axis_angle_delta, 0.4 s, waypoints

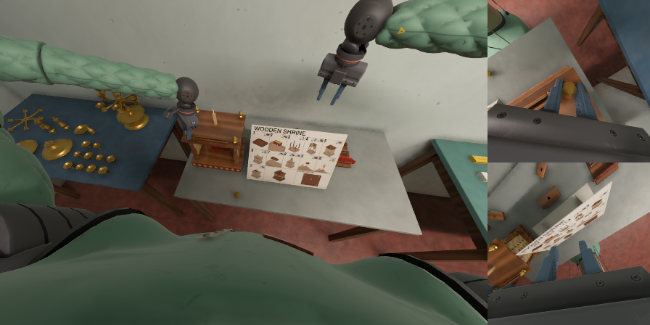R 636 -192 1230, 0 0 -100, -38 -92 0, 36. L 571 342 1021, -21 21 -95, 70 71 0, 22. Base. Head 9 59. Camera 131 11 1589, 51 8 -86, 16 -99 0

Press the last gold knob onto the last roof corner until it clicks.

right position: 0.0 0.0 0.0; rotation: 0.71 0.69 -0.16 0.1
left position: -0.1 0.0 0.0; rotation: -0.52 0.85 0.00 0.1; gripper: 3.6
base: 0.0 0.0 0.0
